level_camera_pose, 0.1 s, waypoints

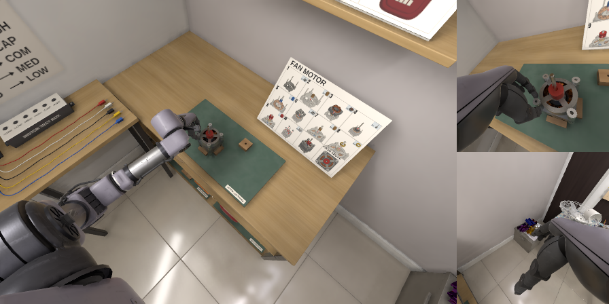R 430 587 -134, 12 94 32, 94 0 -35, 96, tips 15 -12 123, 26 105 124, 5 106 125, -16 106 122, -40 102 103. L -130 731 454, 20 98 -9, -5 -8 -100, 9, tips 14 -30 124, 22 -64 125, 5 -44 63, -12 -42 56, -28 -39 51. Base. Head 43 63. Camera 833, 0 89 45, 100 0 0
R607647216512594532594500465096t500500500i500500500m500500500r500500500l500500500 L468683364520598491495492400009t500500500i500500500m500500500r500500500l500500500 B500500500 E500500

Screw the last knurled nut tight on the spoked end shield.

R608647217511594532594501465096 L468683363521598498521493402009t500501500i500499500m500500502r500501501l500500501 E499500
